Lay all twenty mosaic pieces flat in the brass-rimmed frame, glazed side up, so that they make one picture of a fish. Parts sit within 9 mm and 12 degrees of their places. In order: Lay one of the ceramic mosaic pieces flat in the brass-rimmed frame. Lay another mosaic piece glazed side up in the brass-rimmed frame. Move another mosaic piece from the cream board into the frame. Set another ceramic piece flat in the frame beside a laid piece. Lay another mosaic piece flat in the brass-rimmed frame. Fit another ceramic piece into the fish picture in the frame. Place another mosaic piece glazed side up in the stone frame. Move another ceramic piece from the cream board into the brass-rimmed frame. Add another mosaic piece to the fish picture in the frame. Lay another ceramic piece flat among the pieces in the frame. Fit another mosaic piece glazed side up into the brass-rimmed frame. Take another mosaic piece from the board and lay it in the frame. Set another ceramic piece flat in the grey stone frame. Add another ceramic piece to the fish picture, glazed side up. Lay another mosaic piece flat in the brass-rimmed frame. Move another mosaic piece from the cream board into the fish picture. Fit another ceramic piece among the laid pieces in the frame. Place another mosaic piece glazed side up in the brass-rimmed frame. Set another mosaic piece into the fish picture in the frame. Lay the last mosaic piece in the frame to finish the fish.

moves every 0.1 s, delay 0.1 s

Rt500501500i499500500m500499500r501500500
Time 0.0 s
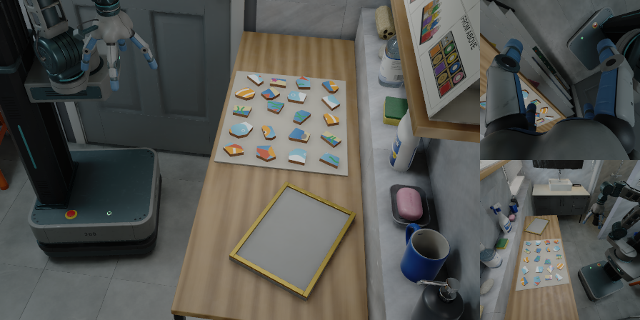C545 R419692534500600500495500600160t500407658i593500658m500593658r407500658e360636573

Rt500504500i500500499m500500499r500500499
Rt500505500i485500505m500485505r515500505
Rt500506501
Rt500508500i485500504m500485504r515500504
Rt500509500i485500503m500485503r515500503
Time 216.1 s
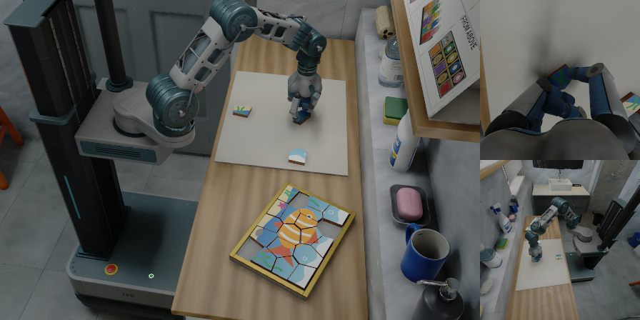C545 R553752560500600500416500554000t500522627i529500658m500482594r471500658e497653529

Ri494500499r506500499
Ri491500497r508500498
Ri489500496r511500497
Ri487500495r513500495
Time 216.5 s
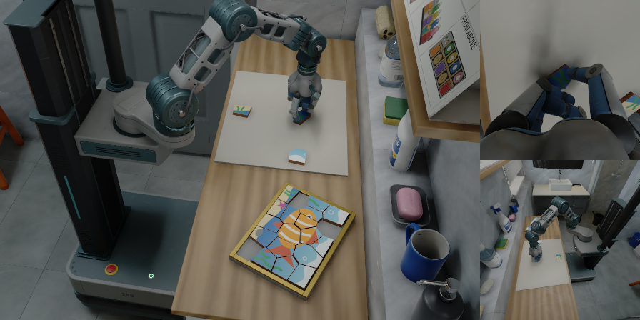C545 R553752560500600500416500554000t500522627i529500659m500482594r471500659e497652529

hold
R500500500
R500497500
R500493500
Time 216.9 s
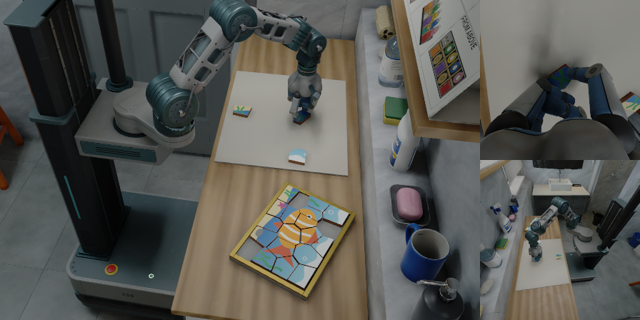C545 R553752560500600500416500554000t500522627i529500659m500482594r471500659e497652529

R500489500
R500487498500502500500
R499487493500507500500
R499488485500514500500
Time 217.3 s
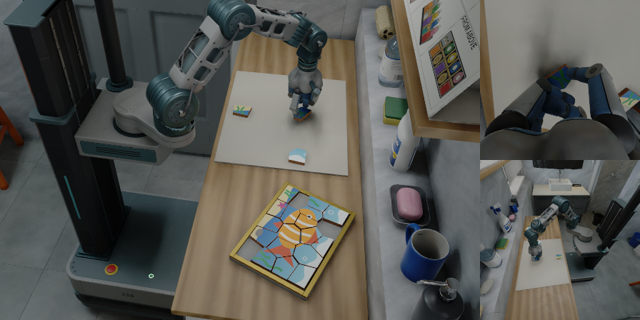C545 R553747559500600500417500555000t500522627i529500659m500482594r471500659e496651528

R498491473500525500500
R497494463500535500500
R496497455500543500500
R496499451500548501500
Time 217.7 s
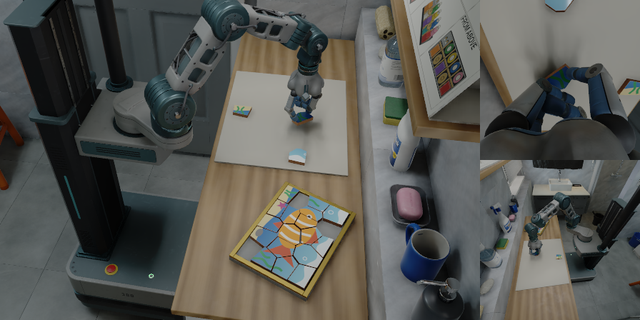C545 R552744547500600500445500584000t500522627i529500659m500482594r471500659e492648522

R496500449500549501500
R496500448500550501500
R496499449500550500500e489497476
R496500449499549500500e490499477
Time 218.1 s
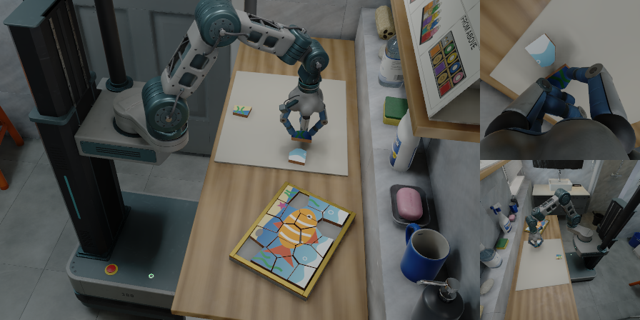C545 R550744525500600501514499599000t500522627i529500659m500482594r471500659e488645512

R496500449499549500500e491499478
R496500449500549500500
R496500449500550500500
R495500449500550500500
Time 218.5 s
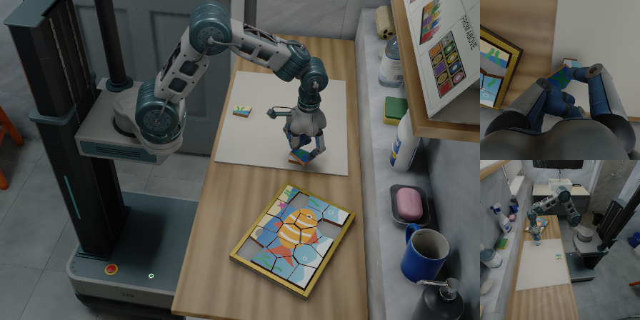C545 R548744504500600500576499565000t500522627i529500659m500482594r471500659e484645502

R495500450500549500500
R496500450500549500500
R496500453499546500500
R496501457499542500500
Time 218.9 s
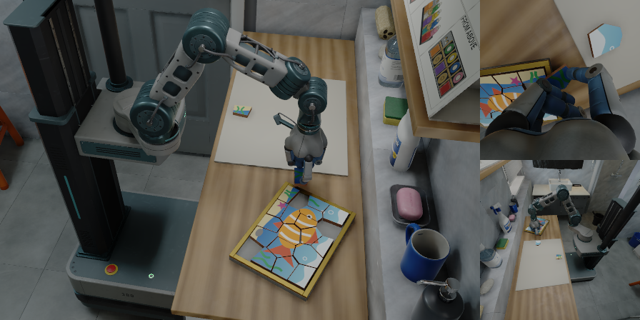C545 R546744483500600500600500499000t500522627i529500659m500482594r471500659e483645494

R497501465500534500500
R498501473500526500500
R499501483499516500500
R499501491499509500500
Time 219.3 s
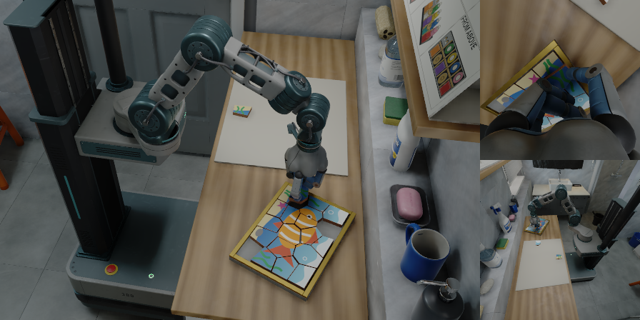C545 R544745469500600500589500454000t500522627i529500659m500482594r471500659e483646488

R500500496500504500500
hold
hold
hold
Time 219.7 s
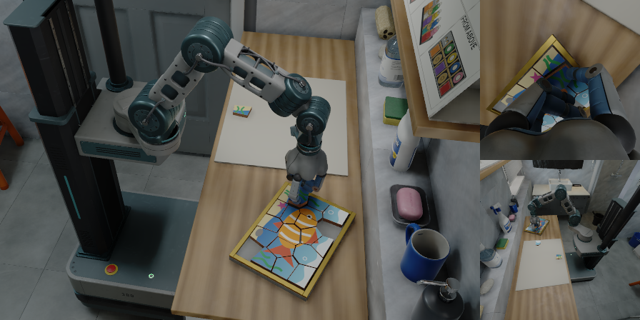C545 R544745467500600500586500450000t500522627i529500659m500482594r471500659e484646487

hold
R500500500500501500500
hold
hold
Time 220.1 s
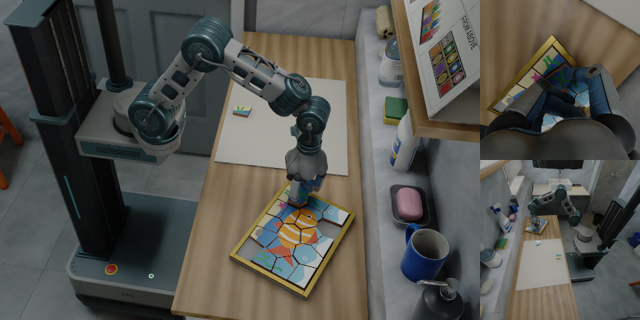C545 R544745467500600500586500449000t500522627i529500659m500482594r471500659e484646487

hold
R500502501
R500505502
R500507501
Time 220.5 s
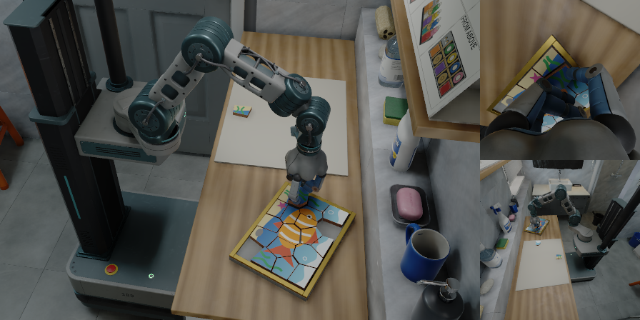C545 R544746467500600500586500449000t500522627i529500659m500482594r471500659e484646487

R500507500
R500507500
R500506500
R500504500
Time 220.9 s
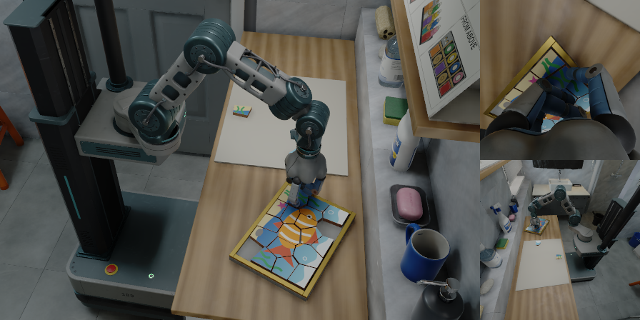C545 R544749468500600500586500449000t500522627i529500659m500482594r471500659e485647487

hold
hold
hold
Ri508500500r492500500
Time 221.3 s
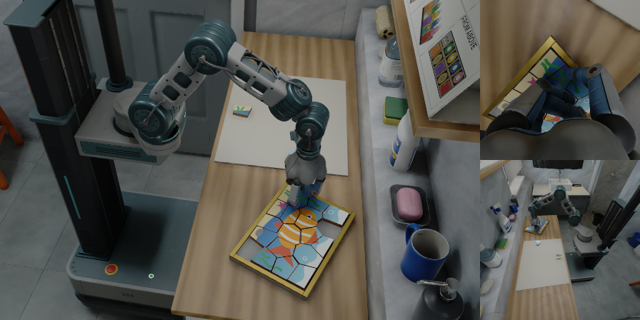C545 R544749467500600500586500449000t500522627i529500659m500482594r471500659e485647487

Ri507500500r493500500
Ri507500500r493500500
hold
Ri500500499r500500499
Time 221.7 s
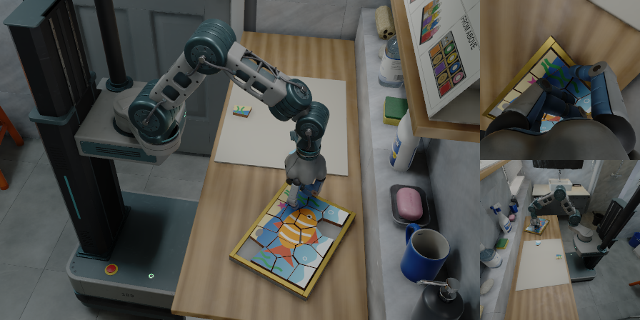C545 R544749467500600500586500449000t500522627i536500659m500482594r465500659e485647487

Ri499500499
hold
hold
hold
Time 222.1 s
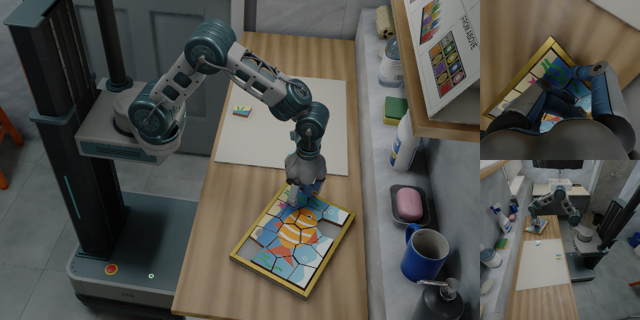C545 R544749467500600500586500449000t500522627i535500658m500482594r465500658e485647487

R500498500
R500495501
R500493501
R500492502500502499500
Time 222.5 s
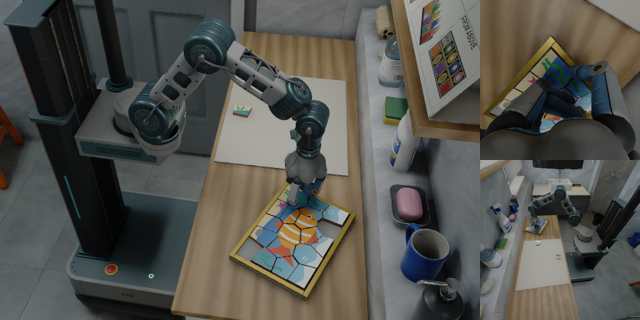C545 R544748468500600500586500449000t500522627i535500658m500482594r465500658e485647487

R500492508500506500500e494498503
R501492517500513500500
R501494530500523500500
R502496543500533500500
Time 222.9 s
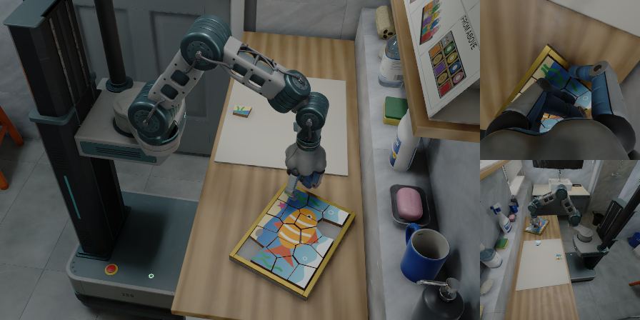C545 R545745472501600499578499438000t500522627i535500658m500482594r465500658e483646489

R502498553500540500500
R502499557501543500500
R502501556501543500500
R501502551501540500500
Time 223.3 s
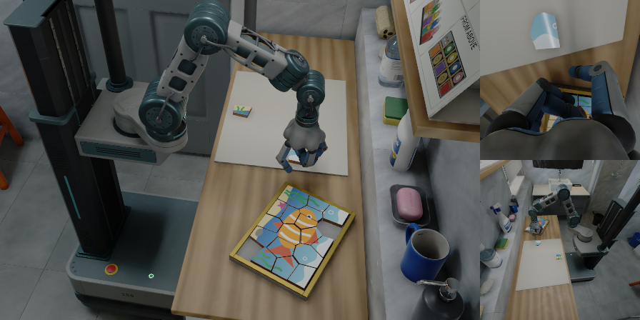C545 R546744495500600500532499405000t500522627i535500658m500482594r465500658e483642499

R501502541501532500500
R501502530501524500500
R500501519500516500500
R500501511500509500500
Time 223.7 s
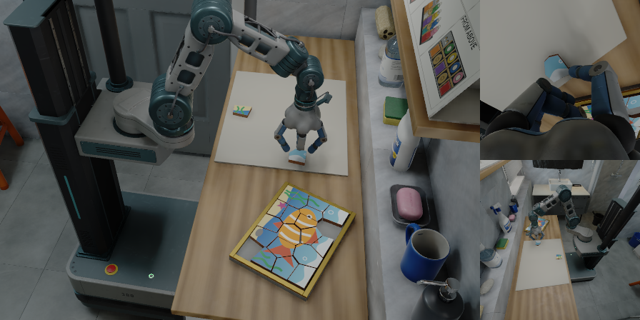C545 R546745510500600500489500401000t500522627i535500658m500482594r465500658e485641507

R500500505500504500500
hold
hold
R500500500
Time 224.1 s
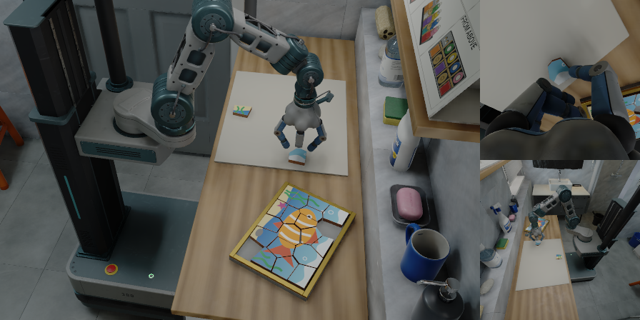C545 R546745512500600500483500401000t500522627i535500658m500482594r465500658e485641509

hold
hold
hold
R500508500
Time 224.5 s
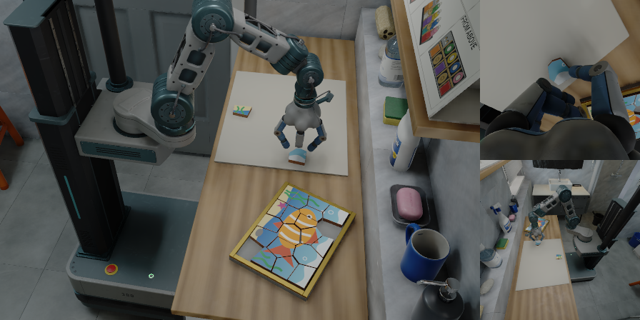C545 R546745512500600500484500401000t500522627i535500658m500482594r465500658e485641509

R501515500500501500500
R501517500
R500514500
R500508500
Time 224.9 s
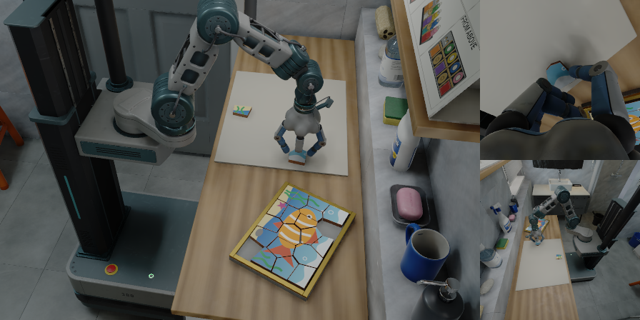C545 R546751512500600500483500401000t500522627i535500658m500482594r465500658e488642509

R500503500
hold
hold
Ri493500501r507500501
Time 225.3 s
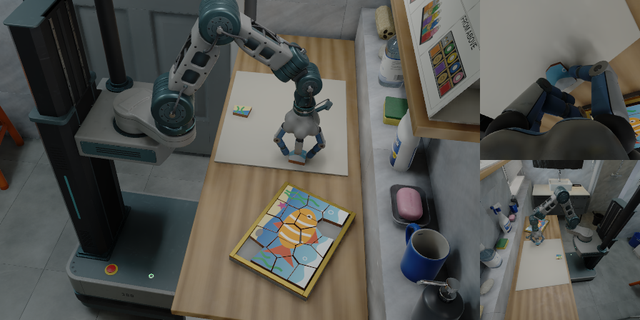C545 R546752512500600500483500401000t500522627i535500658m500482594r465500658e489643509

Ri494500501r506500501
Ri494500501r506500501
Ri493500500r508500500
Ri492500499r509500499
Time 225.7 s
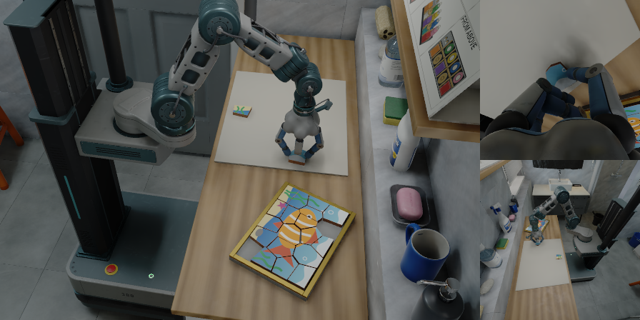C545 R546752512500600500483500401000t500522627i529500659m500482594r472500659e489643509

Ri492500499
Ri493500499r507500498
Ri489500497r511500496
Ri487500495r513500494
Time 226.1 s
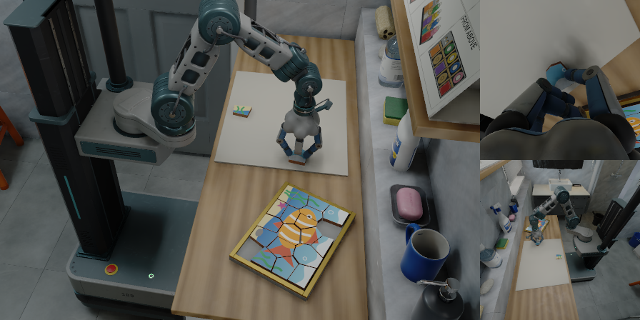C545 R546752512500600500483500401000t500522627i525500659m500482594r475500659e489642509

Ri486500494
hold
hold
R500497500
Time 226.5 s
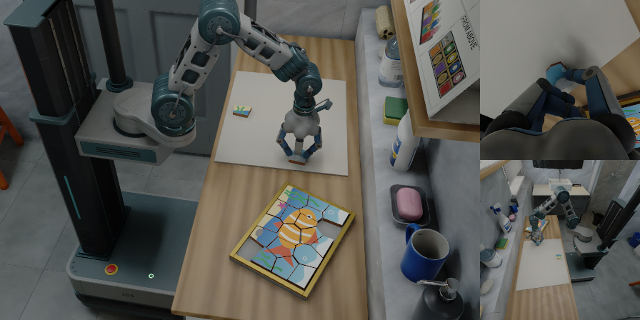C545 R546752512501600500483500401000t500522627i525500660m500482594r475500659e489642509

R500493500
R501489500
R501487498500499500500
R502487491500495500500
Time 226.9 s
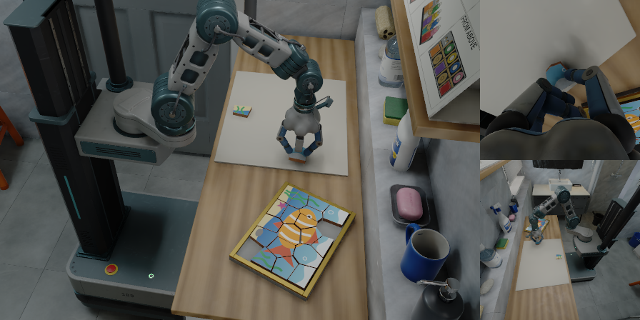C545 R546749512500600500483500401000t500522627i525500660m500482594r475500659e488642509

R504488480500489500500e496502487
R508491463500480500500
R511494447500472500500
R515497436500466500500
